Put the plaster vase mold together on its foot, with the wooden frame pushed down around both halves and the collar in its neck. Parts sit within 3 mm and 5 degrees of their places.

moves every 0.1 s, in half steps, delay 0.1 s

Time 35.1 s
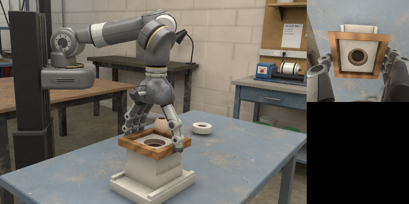C513 R504579456500600499424501566147t500414677i530585679m500584679r470584679e504497554

R500546500e506532500
R499544501
R500534500
R500526500
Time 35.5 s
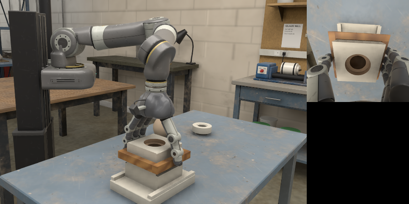C513 R504589455500600499424501565147t500414677i530585679m500584679r470584679e505504553

R500518500
R499510501
R499504501
R500504500
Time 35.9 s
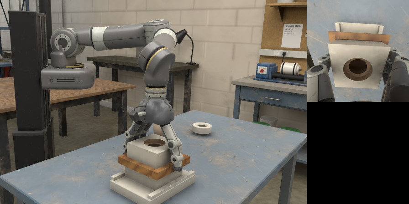C513 R504591455500600499424501565147t500414677i530584679m500584679r470584679e505505553

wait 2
Rt500511503i500494502m500493502r500494502
R500502500t500501500i500500501m500500501r500500501
Rt500499500i500502500m500502500r500502500
Rt500498500i500502500m500502500r500502500
Rt500497500i500501500m500502500r500501500
Rr500501500
hold
R500496500t500498500i500501500m500501500r500501500
